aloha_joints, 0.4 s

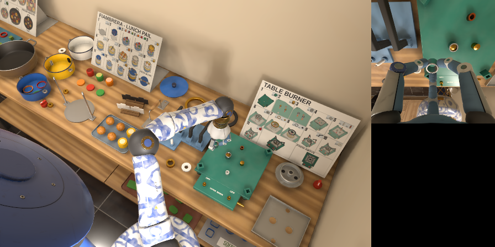R joints -50 58 -76 88 57 81 91, 565 63 994, -1 1 -100, -53 -85 -1, 23, tips 0 -20 145, 16 8 145, -18 10 145. Torso joints 551. Base. Camera -85 -157 2079, 50 29 -81, 50 -86 1
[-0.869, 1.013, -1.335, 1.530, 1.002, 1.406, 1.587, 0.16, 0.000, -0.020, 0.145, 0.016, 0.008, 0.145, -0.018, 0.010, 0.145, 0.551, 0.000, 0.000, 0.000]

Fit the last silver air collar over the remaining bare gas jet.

[-0.629, 1.031, -1.286, 1.492, 1.012, 1.381, 1.400, 0.05, 0.000, -0.016, 0.143, 0.013, 0.007, 0.144, -0.012, 0.005, 0.142, 0.551, 0.000, 0.000, 0.000]
